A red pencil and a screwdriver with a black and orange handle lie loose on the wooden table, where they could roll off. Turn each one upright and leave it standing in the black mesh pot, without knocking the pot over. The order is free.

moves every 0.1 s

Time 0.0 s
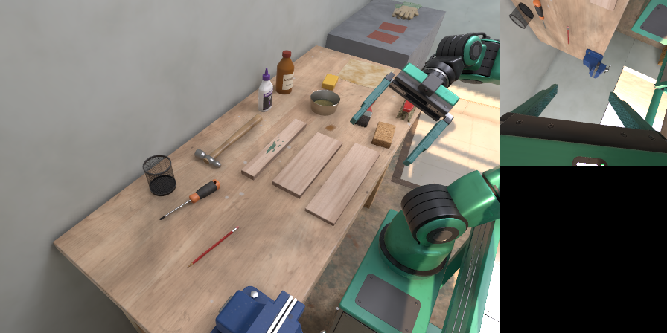C545 R570608379432542439573532440128e704584376

R501499499500500500496
R494499501501501499500
R484500505502503497489
R471503509503505495500
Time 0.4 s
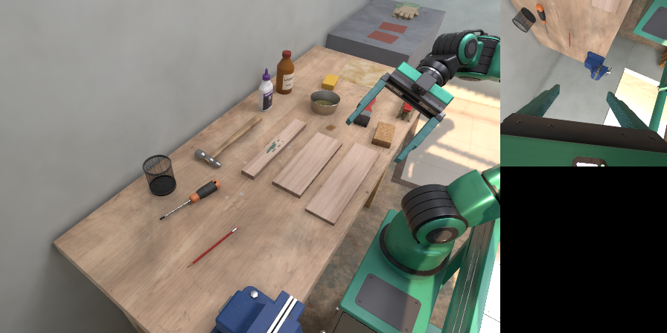C545 R565608380432545442572531438117e701581376

R461505513504506494493
R451509516505507493500
R446513518505507492492
R442517520504506492500
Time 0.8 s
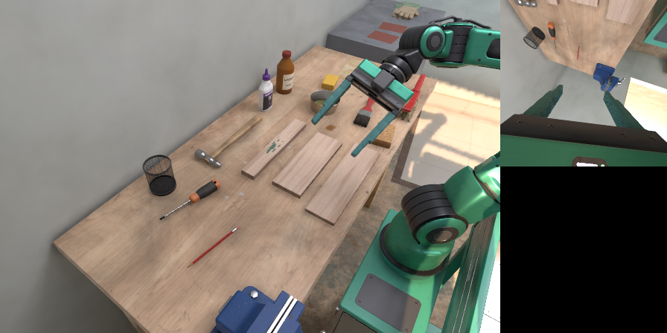C545 R545613388433556451570527434102e684567376

R442520520503506493493
R443522520503505494500
R445524519503505494493
R446527519502504494500
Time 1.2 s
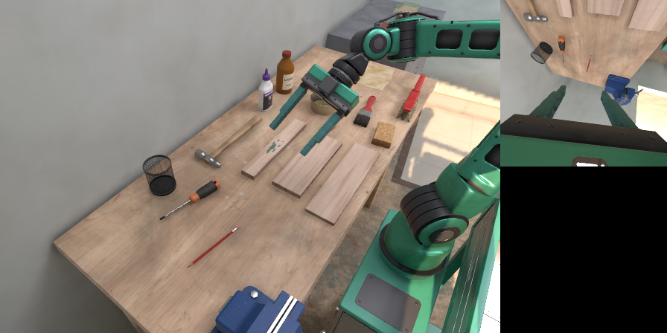C545 R521623397436564457568522431088e656554381

R449527517501504495500
R452528515500503495493
R457527512499503496500
R458529512499502496493
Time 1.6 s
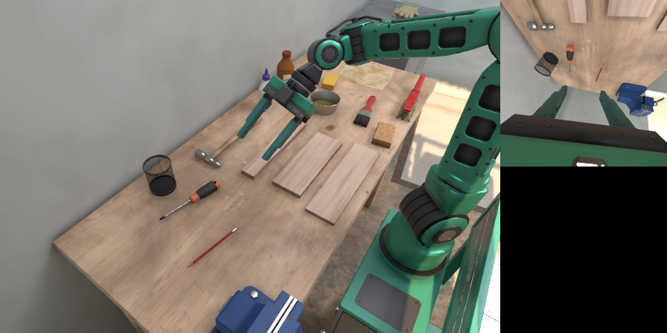C545 R501635404440568459567517428074e623549380

R459531512498502496500
R456536512497503495496
R456541512496503495500e403527516
R460542509495502496500e424529529
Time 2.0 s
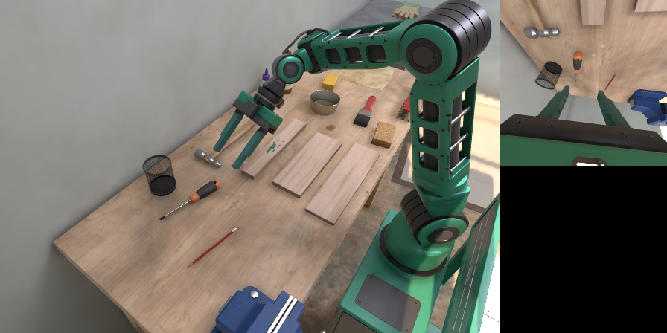C545 R483650409444571458566508426070e587554380

R465542508494503497500e437529533
R472537504494503498500e449528531
R482528501496503499500e462523525
R489523499498501499500
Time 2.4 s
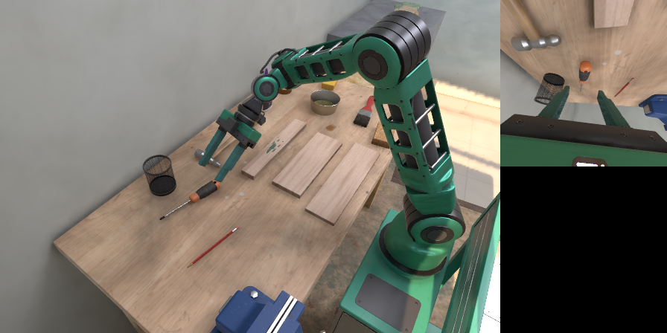C545 R473665411445570454564500423070e570562390

R496511497
hold
R501498499
hold
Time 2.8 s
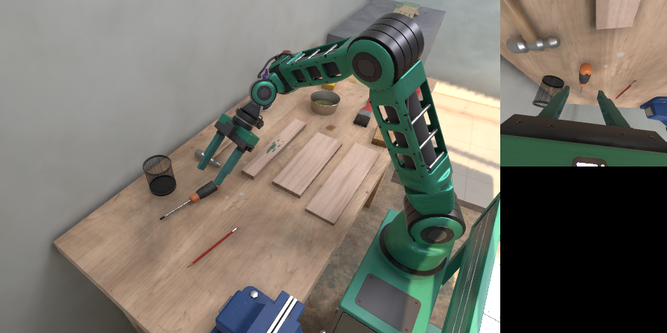C545 R472668411445570454564500423070e568563390

hold
hold
R502498499
R502497498
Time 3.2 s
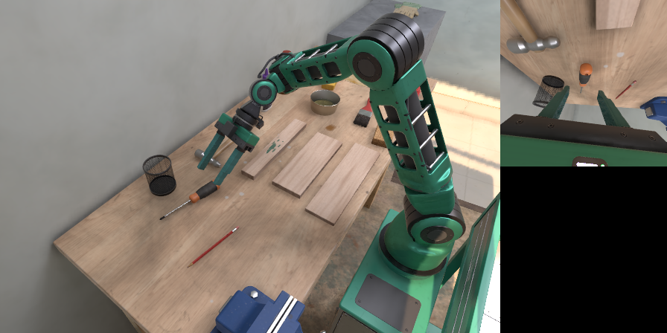C545 R472667411445570454564500423070e568563390

hold
hold
hold
R499506497500501500500
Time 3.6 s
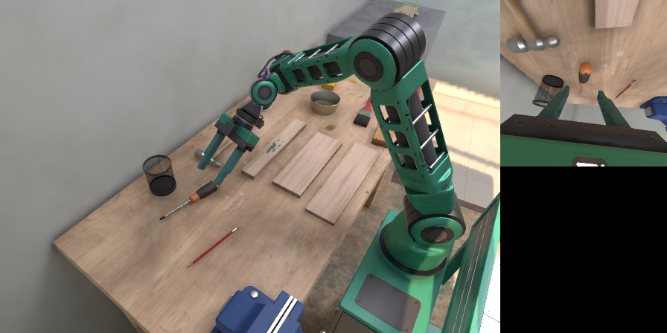C545 R472667410445570454564500423070e568563390

R495514495500501500489
R493521493
R493524494500500500482
R494522494
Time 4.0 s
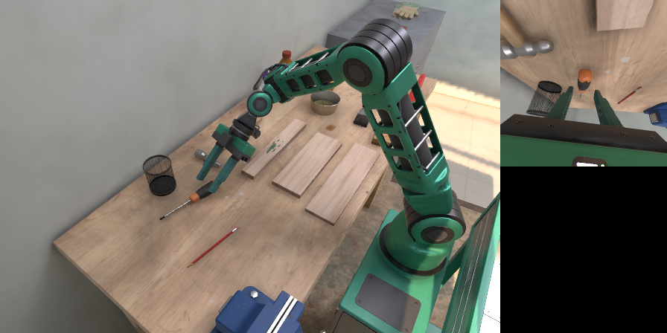C545 R469676408445570454564500423052e564566391

R495519496
R497513497
R499510498
R500505498
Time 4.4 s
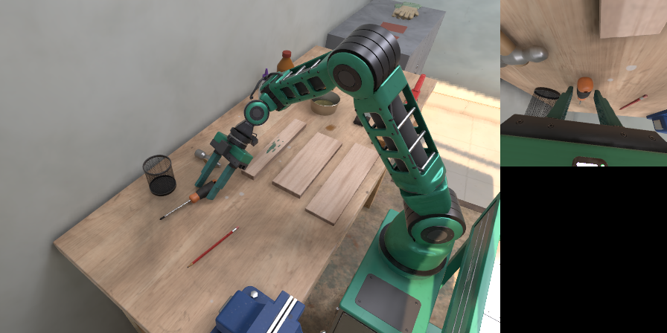C545 R467682407445570455563500423052e560568391

R501501499
hold
hold
R501499499500500500460
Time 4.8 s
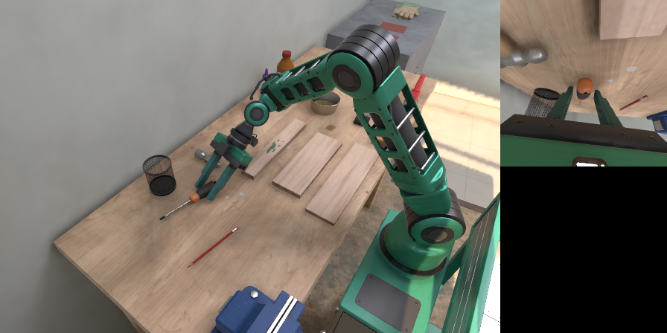C545 R467682407445570455563500423052e559569392

R501499499500500500460
R501499499500500500460
R501499499500500500467
hold
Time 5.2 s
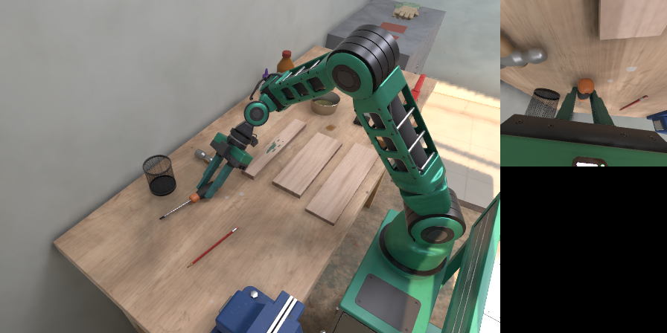C545 R467682407445570454563500423033e559569392

hold
hold
hold
hold
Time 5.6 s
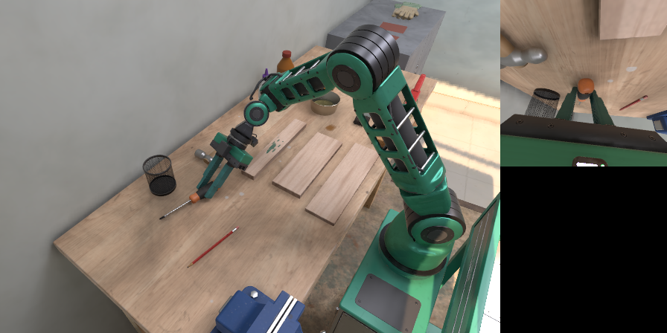C545 R467682407445570454563500423033e559569392

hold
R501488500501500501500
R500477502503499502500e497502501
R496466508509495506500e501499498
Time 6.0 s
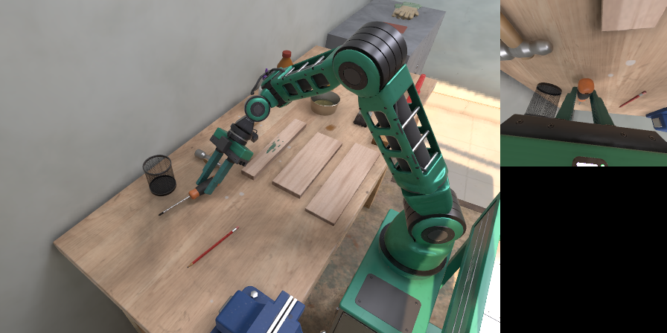C545 R467678408444570455564502423033e562567390

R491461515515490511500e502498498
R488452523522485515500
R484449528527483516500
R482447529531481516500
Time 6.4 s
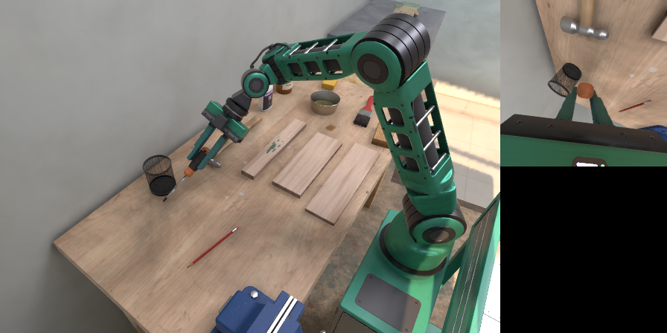C545 R462660416439571464574534442031e569562387

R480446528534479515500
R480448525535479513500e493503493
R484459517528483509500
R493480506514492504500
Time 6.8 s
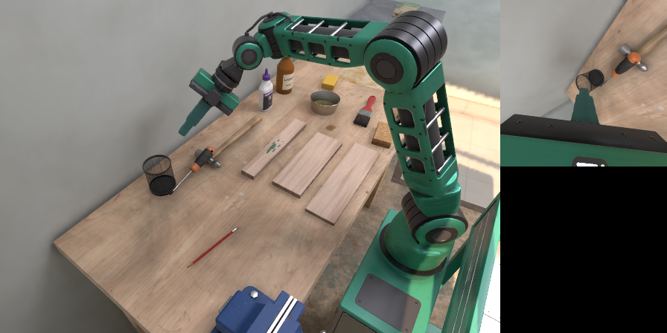C545 R454639427435573480576564490000e573560382

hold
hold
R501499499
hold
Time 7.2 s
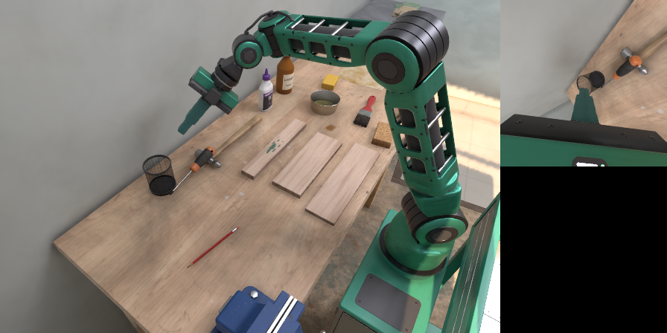C545 R454639427435573481575565490000e573559382

R501500499500500500510
R495500500498501499508
R486501502495502498524
R481504507489504496500
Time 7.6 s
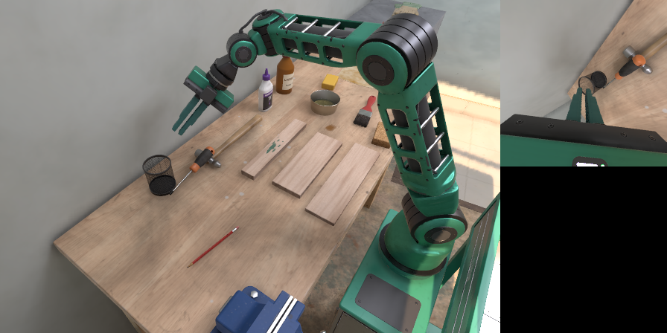C545 R450640428436574479577563486010e570561384

R483508511483506493535
R499515517477509489500
R517521519474511485523
R532526521474512483500
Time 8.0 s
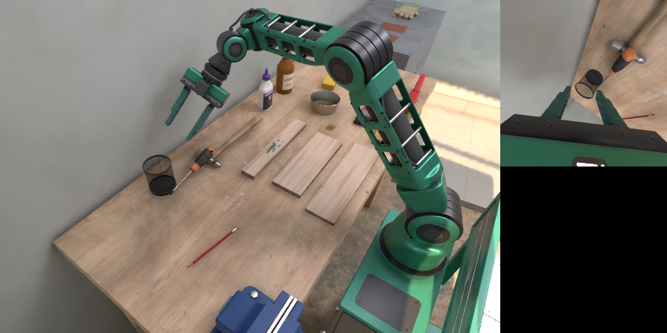C545 R451647436445575463582539457063e560571402

R538528517476510482507e496532567
R537527512480509483500e504527561
R532525509484508484500e506526554
R520521500490505488500e500523539
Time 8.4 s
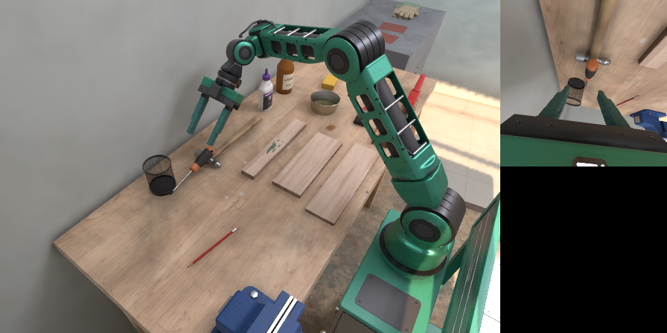C545 R464658440456574449580507441070e564577421

R511518499494503492500e497521529
R505511497497501496500e493518521
hold
hold
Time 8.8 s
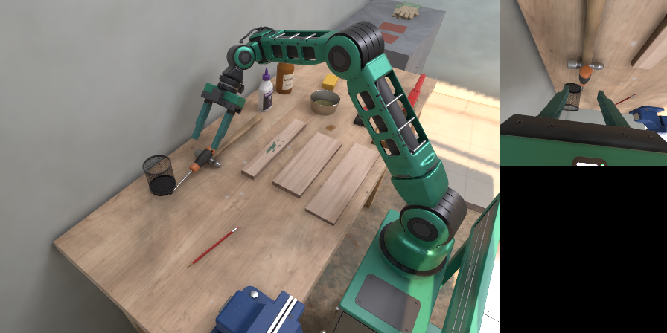C545 R466662440459574447579500439070e566579426

hold
hold
hold
R501500498
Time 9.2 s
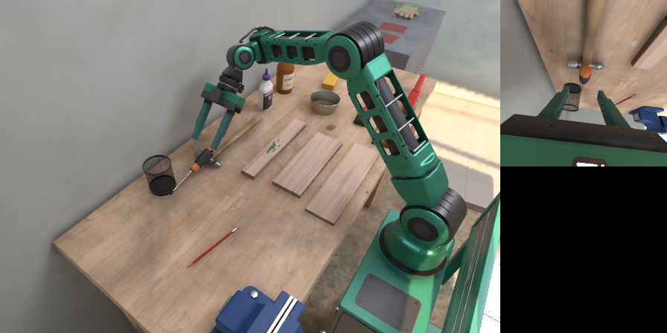C545 R466662440459574447579500439070e566579426

hold
hold
hold
R499510495500500500496e491514511
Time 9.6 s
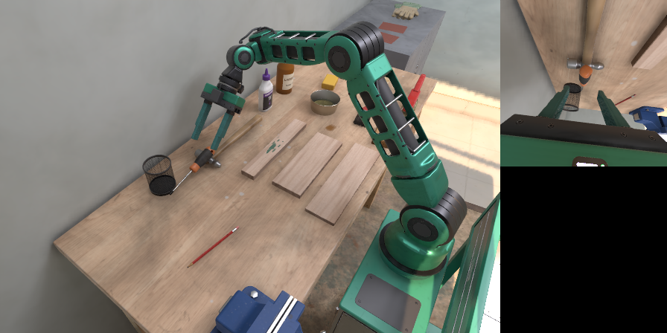C545 R466662440459574447579500439070e566579426

R496521492500500500483e490515512
R494528490e490516513
R495528491500500500482e489517513
R497523493
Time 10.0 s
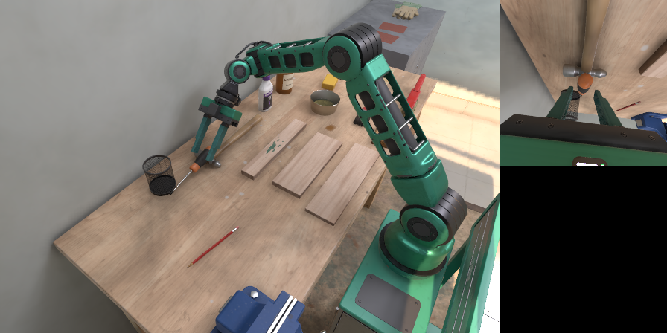C545 R463674436460574446580499440052e565580427

R499517496
R501508498
hold
hold
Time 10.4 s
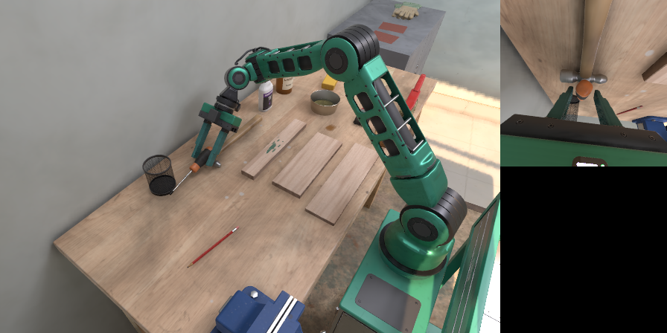C545 R463677436459574446579500439052e564581427

hold
R501499499500500500460
R501499499500500500460
R501499499501500500460
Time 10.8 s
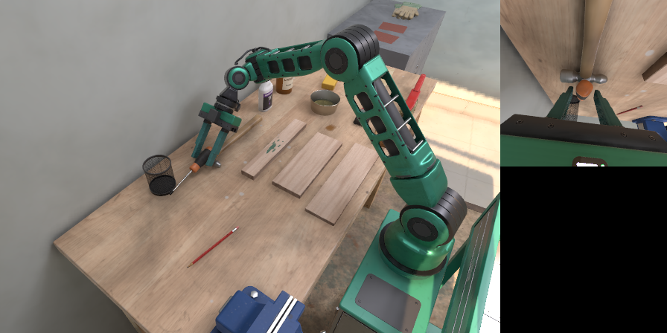C545 R463677436459574446579500439052e564581427

hold
hold
R501500499500500500490
R501499499500500500490
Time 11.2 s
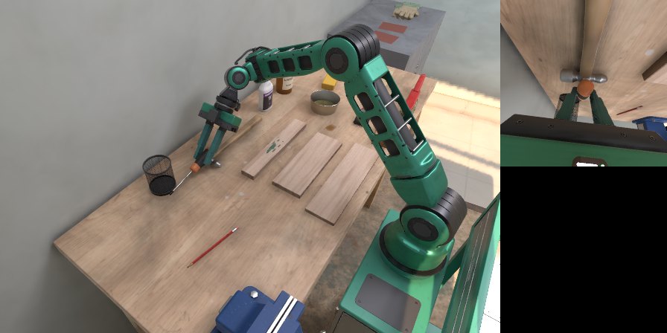C545 R463677436459574447580500439032e564581427

R501499499500500500490
hold
hold
hold
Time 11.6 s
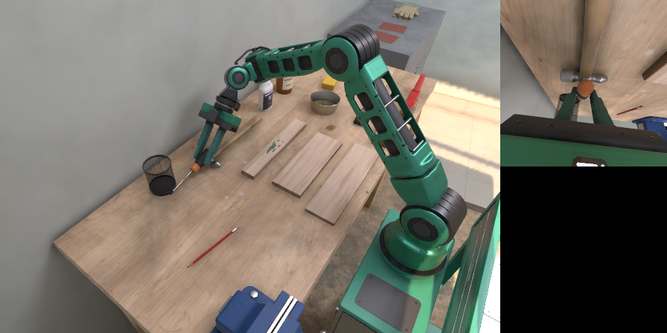C545 R463677436459574447580500439032e564581427

hold
hold
R503490496502498503500
R505480493505495507500
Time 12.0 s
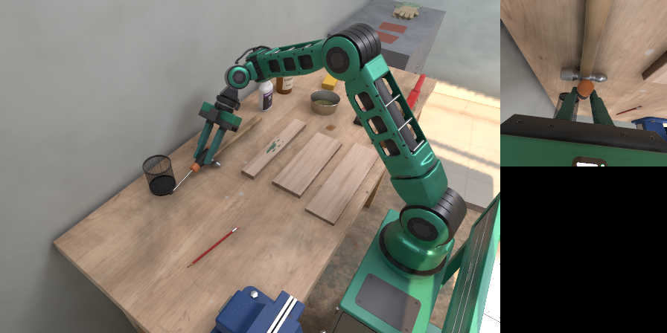C545 R464675435459574447581503441032e564580426

R503467492512490514500
R499460495518486519500
R494450497524482523500
R491445499529480524500
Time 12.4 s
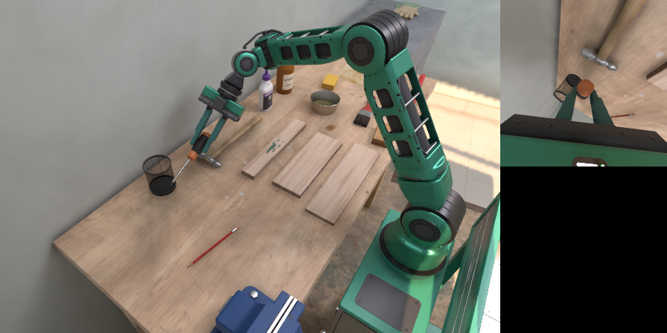C545 R462658434448575458585540465032e572569414

R487442499532480523500
R486440498534479521500
R484443497535479517500
R484445494537479514500e503491469
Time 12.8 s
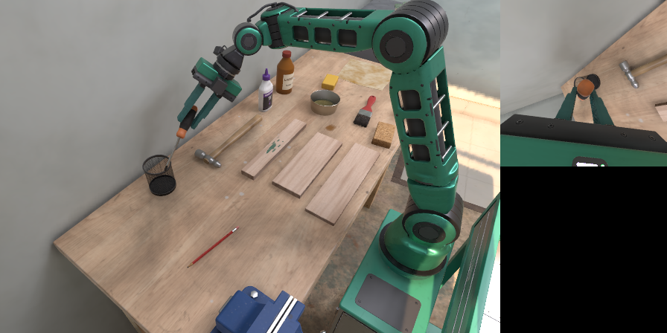C545 R456634433438575478573566517032e581559398

R483451490538479511500
R481456486538479509500
R480465483538480505500
R480473481538481502500
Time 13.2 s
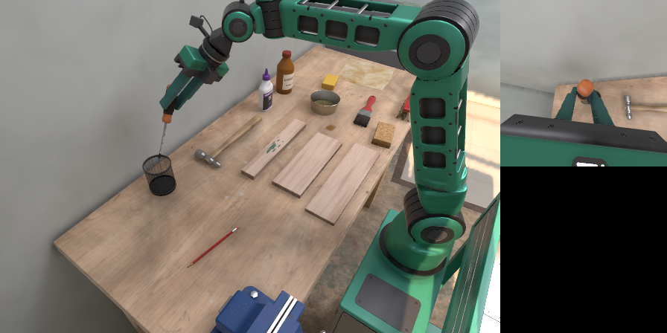C545 R448618428434575499554549569032e586555384

R481484479534483500500
R483493481529485498500
R488503485521489497500
R494507490513494498500
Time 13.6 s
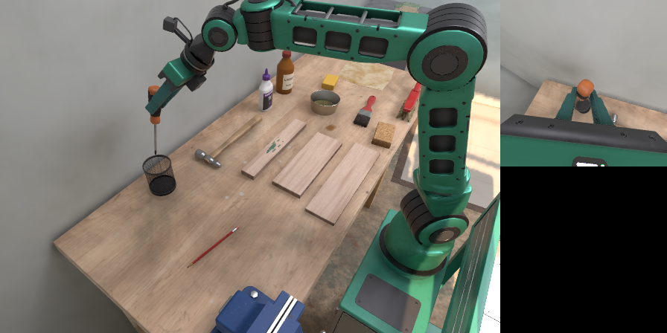C545 R441616422435575513539518590032e586554374

R498506495506497499500
R500502497502499500500
hold
hold
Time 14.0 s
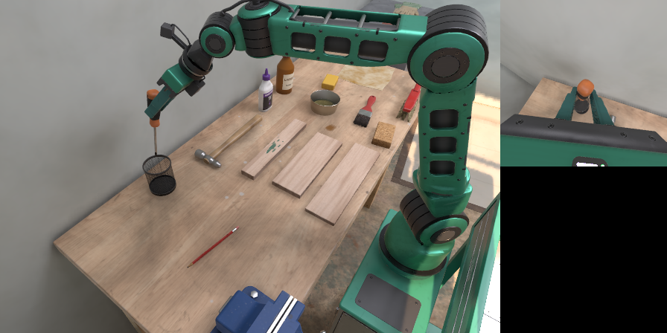C545 R441617421435575515538514592032e585554373

R500508497
R499519497
R498531497500501501500
R499535498498503502500
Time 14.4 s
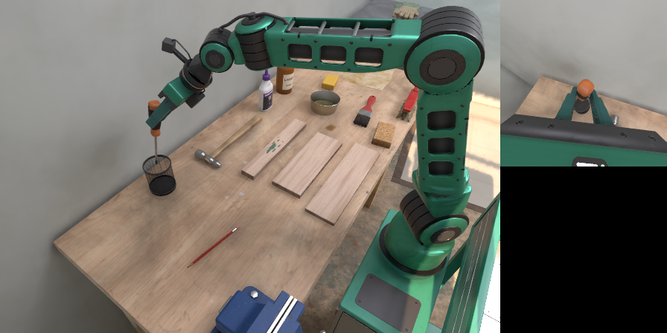C545 R440625421435574515538515591032e584555373

R501537498496505504500
R503537500494508506500
R505531501493509507500
R505526502492510507500e482507500
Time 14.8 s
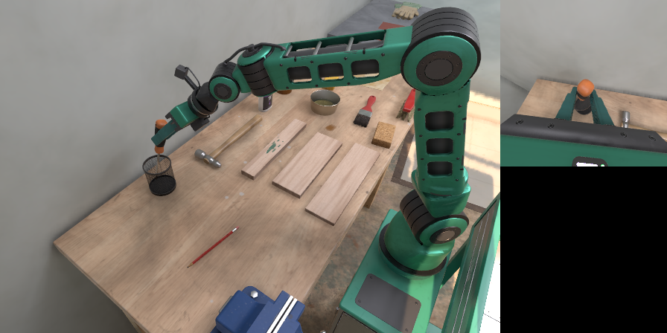C545 R440642421430570516546527585032e583555373

R506520502492509507500
R505516500492508507500
R506513502493507506500
R504511500495505504500
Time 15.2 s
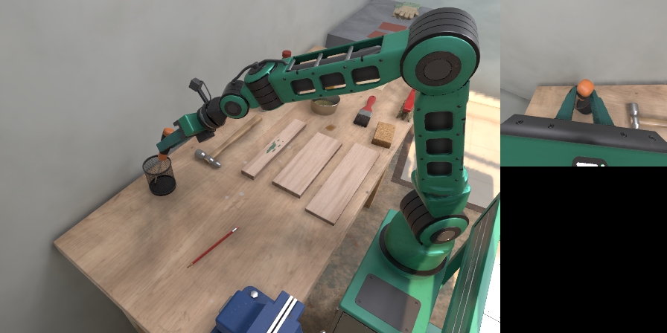C545 R442649422426565517552540576032e582555373

R503509500496504503500
R502508499497503503500
R502504499498502502500
hold
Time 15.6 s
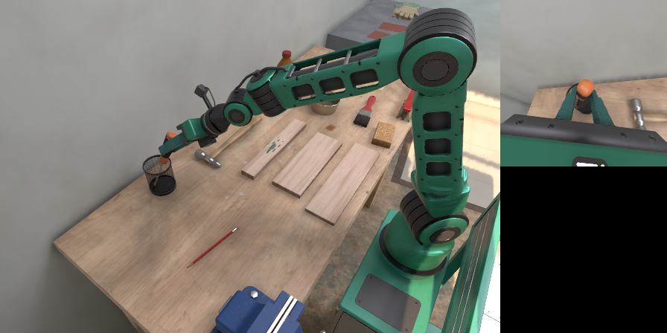C545 R443652422424563517553544572032e582555373

hold
hold
R501498499500500500526
hold
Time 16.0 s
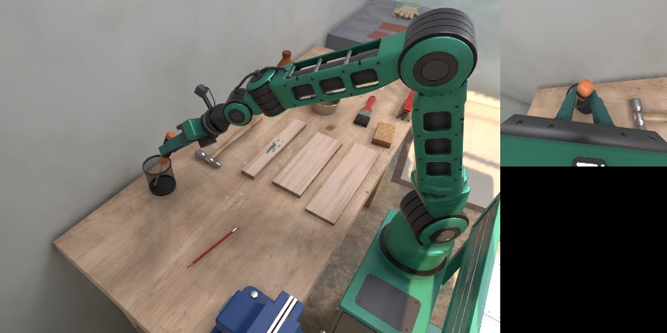C545 R443652422424563517554544572032e582555373

hold
hold
R501499499
hold
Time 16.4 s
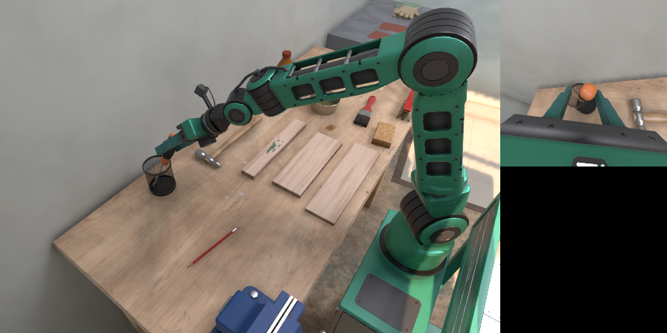C545 R443652422424563517554544572058e582555373

R504495498
R510486496
R519477492499501500500
R528472487496501501500
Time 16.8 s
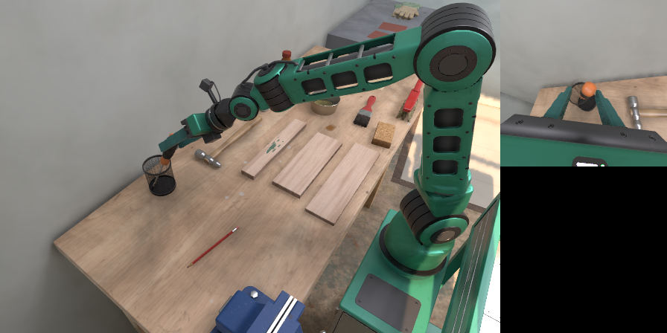C545 R448646420425563517554545571058e587553373

R535473481486504502500
R541477475473509504500
R542485470464512503496
R541493468461512501500
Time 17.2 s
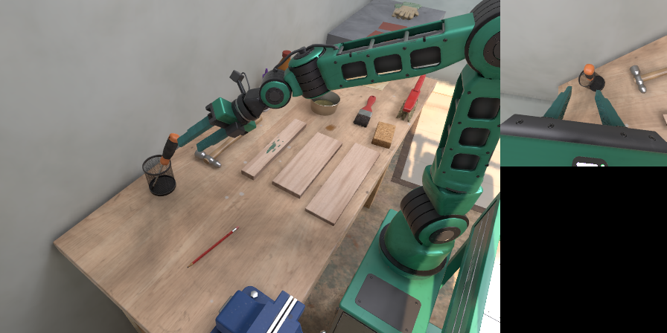C545 R463638410423563503559570541058e607549375

R538500467460512498493
R537504467459512496500
R533510467460512493500
R532514467460512490500
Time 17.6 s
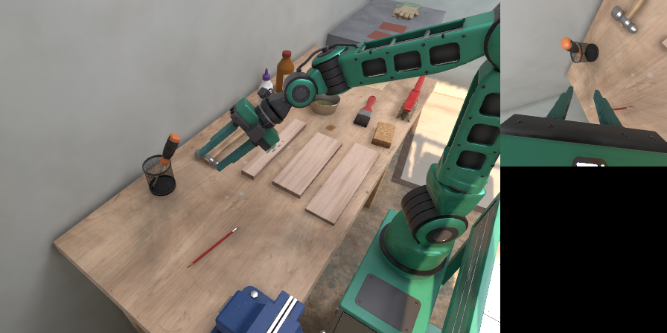C545 R478641396425563480566574487051e616549376

R530518467461512486495
R528523468462512484500
R523527470464512482500
R520532471466511480500
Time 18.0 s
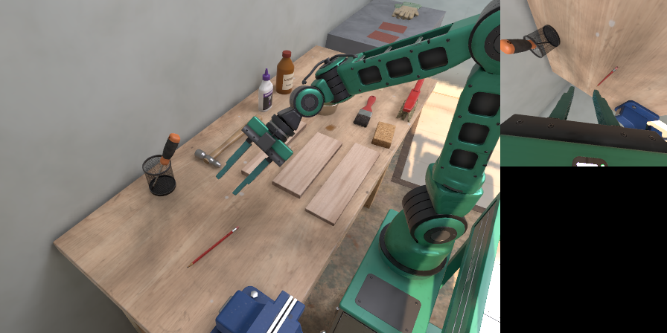C545 R488651384434563459572539443046e612549378

R515535473470510479500e435511510
R508534478476509481500
R503532482482506485500
R500525489490503492500
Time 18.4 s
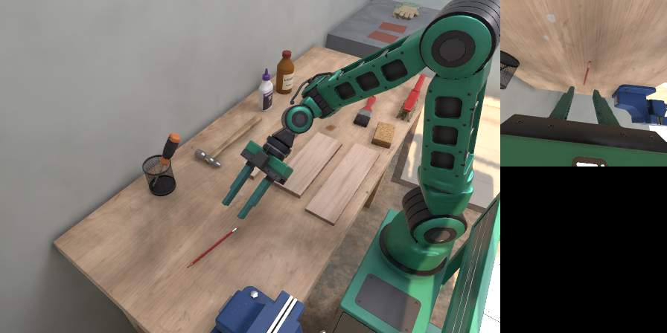C545 R491665376443563446570502428046e594552380

R499515494497501497500
hold
hold
R501499499
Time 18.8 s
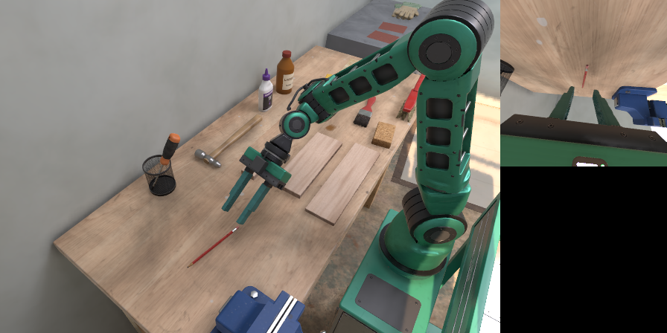C545 R490668375444563446569500428046e590553381

R501499499
R499503498
R497509496
R495517493500500500487
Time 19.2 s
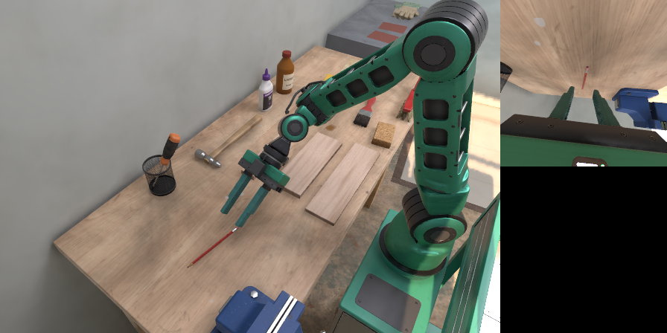C545 R489671374444563446569500428046e588554381

R494522491
R493524492500500500480
R495522493
R497517495
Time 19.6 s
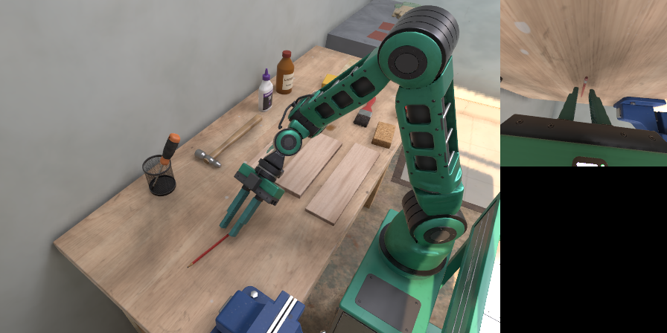C545 R487680371444563446570500428026e578557382

R498512497
R499507498
hold
hold
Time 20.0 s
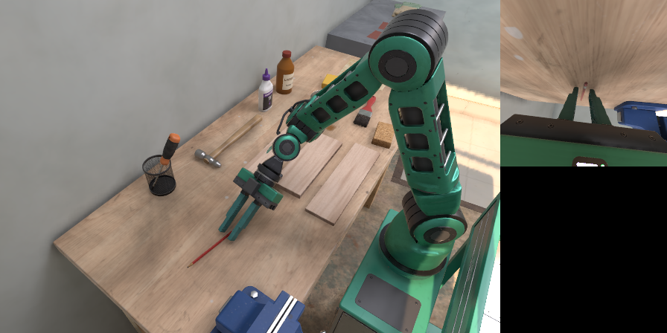C545 R486683370444563446569500428027e574559382

R501499499500500500473
hold
hold
hold
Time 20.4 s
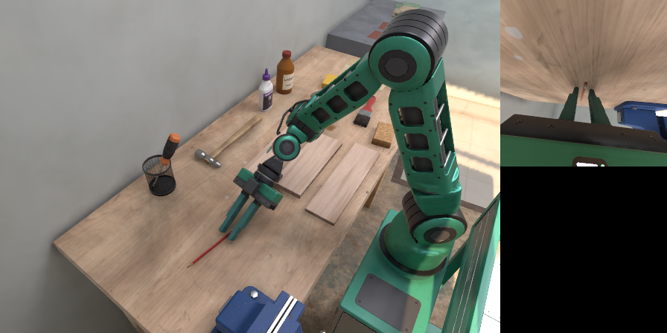C545 R486683370444563446569500428009e574559382

hold
hold
hold
hold
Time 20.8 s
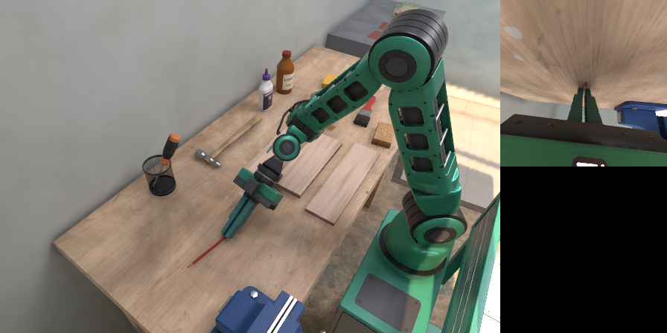C545 R486683370444563446569500428006e574559382

R500488501501500501500
R498477504503498503500
R493465512511494508500
R486460520519490514500
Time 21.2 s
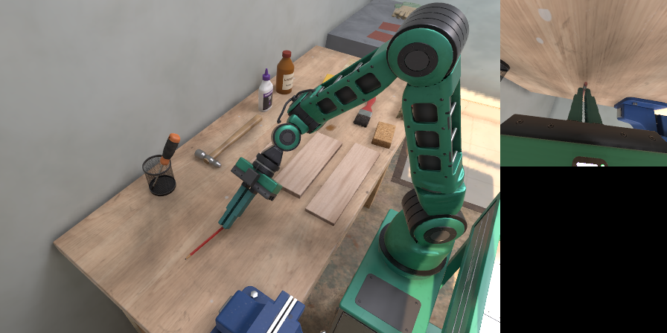C545 R484673374442564449573512433006e581556381

R481454528526486518500
R476452534530483519500
R473451537533482518500
R471451537534481517500e498500496
